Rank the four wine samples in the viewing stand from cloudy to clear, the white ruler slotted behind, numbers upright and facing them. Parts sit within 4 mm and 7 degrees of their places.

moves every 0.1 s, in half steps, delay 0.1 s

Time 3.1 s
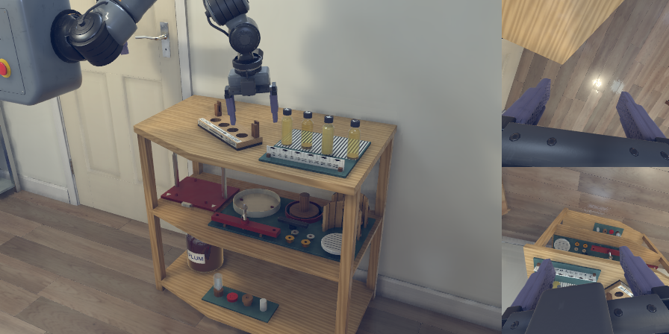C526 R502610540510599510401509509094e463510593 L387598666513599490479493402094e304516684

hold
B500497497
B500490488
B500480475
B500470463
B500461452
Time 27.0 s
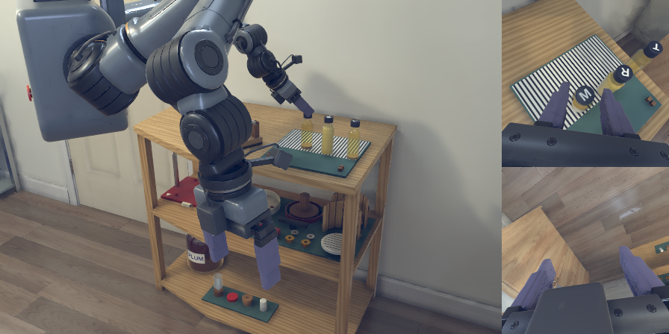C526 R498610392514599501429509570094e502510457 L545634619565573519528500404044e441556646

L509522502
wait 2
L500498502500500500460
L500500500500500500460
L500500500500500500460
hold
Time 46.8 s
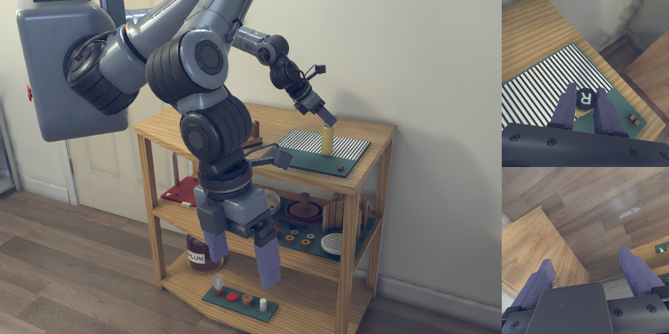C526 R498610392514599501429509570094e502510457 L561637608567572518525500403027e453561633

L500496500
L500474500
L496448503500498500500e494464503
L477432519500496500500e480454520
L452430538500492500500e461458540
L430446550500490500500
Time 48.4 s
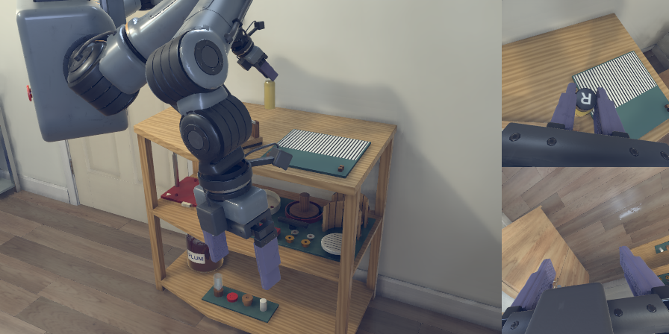C526 R498610392514599501429509570094e502510457 L512608644560572535550500413027e407547661

L416476561500486500500
L416476561500488500500
L416476561500488502500
L416476561500486500500
L416482561500486500500
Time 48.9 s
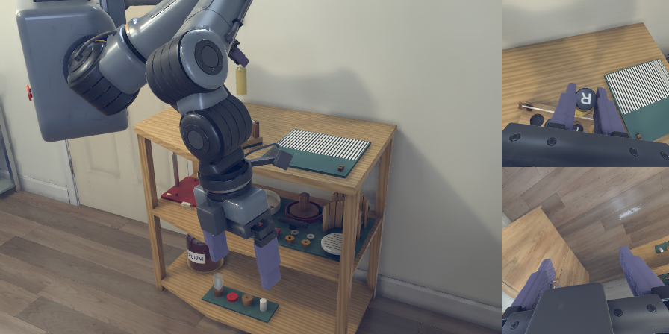C526 R498610392514599501429509570094e502510457 L486601662555572542561500421027e382551664

L418500561500488500500
L425526555500488500500
L445558539502490500500
L466584523
L486598511500498500500
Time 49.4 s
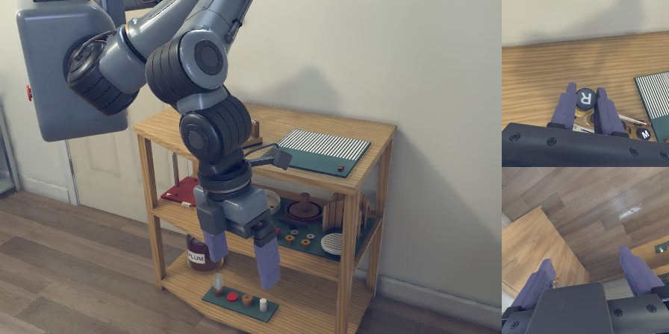C526 R498610392514599501429509570094e502510457 L469612675551572548568500427027e362560662

L496598503
L500578500
L500554500
L500528500
hold
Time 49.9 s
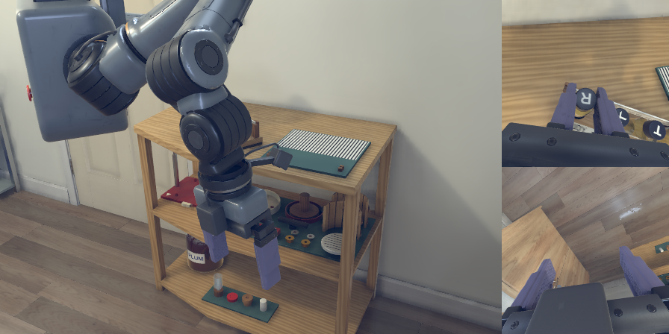C526 R498610392514599501429509570094e502510457 L468630675551572548569500427027e361563661

hold
hold
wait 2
L502498498
hold
hold
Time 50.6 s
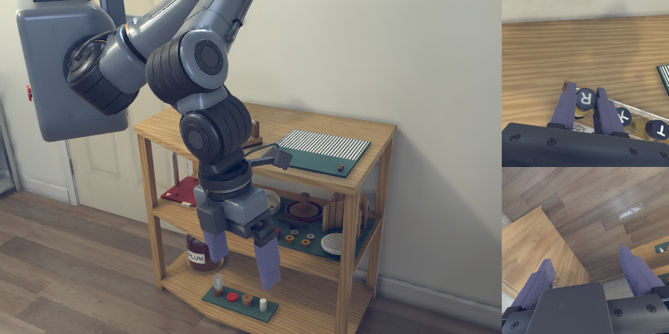C526 R498610392514599501429509570094e502510457 L468630675551572548569500427027e361563661

hold
L498506500500500502500
L498512500
L498518500
L498520500
L500520500
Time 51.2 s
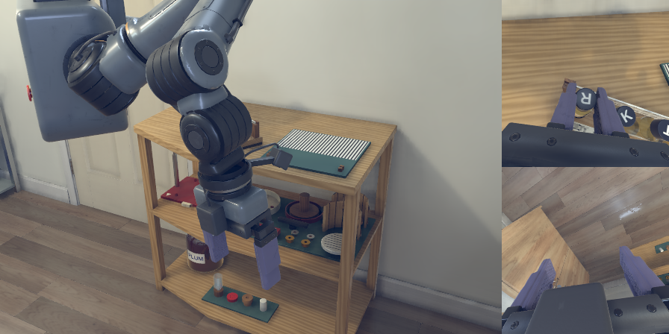C526 R498610392514599501429509570094e502510457 L468634675550572548569501427027e362563661

L502518500500500500517
L500510498
hold
L500500500
hold
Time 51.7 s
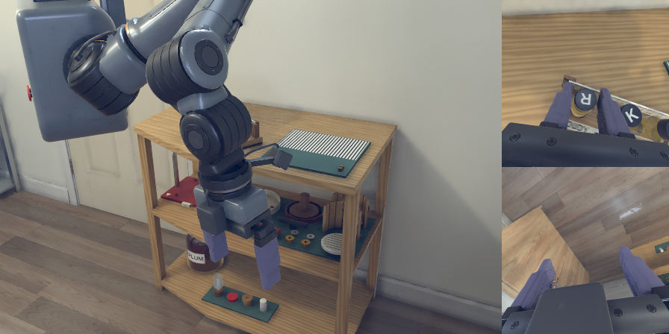C526 R498610392514599501429509570094e502510457 L468636675550572548569501427044e362564662

hold
L500496500
L500476500
L498454498500500500540
L488434490500500500540
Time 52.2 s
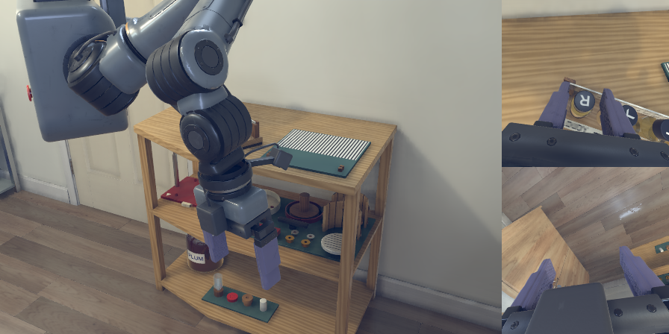C526 R498610392514599501429509570094e502510457 L467629674550572548569501427044e361563661

L478422480500500500540
L470422471500500500540
L468428470500500500538
L472444473
L478460482
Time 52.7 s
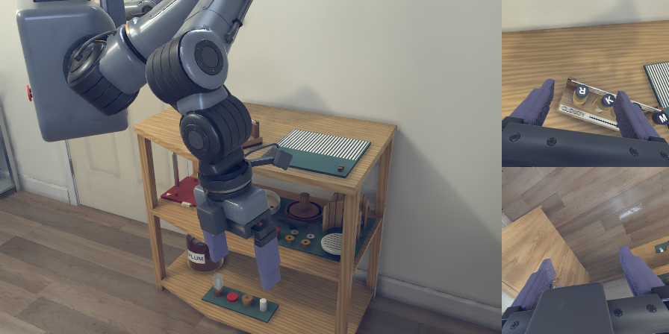C526 R498610392514599501429509570094e502510457 L460610667551572548568500427092e356562659

L490480492
L497496496
hold
hold
hold
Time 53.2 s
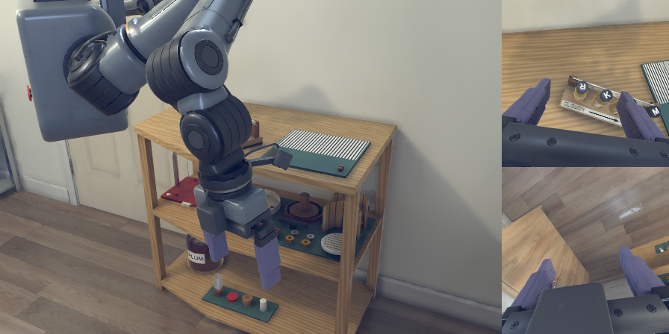C526 R498610392514599501429509570094e502510457 L459609666550572548568501427094e356562659

hold
hold
hold
hold
hold
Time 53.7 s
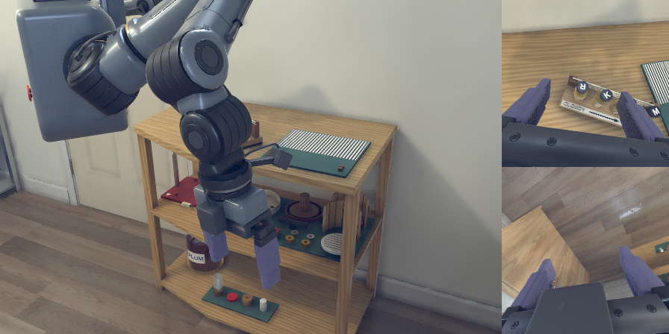C526 R498610392514599501429509570094e502510457 L459609666550572548568501427094e356562659

done
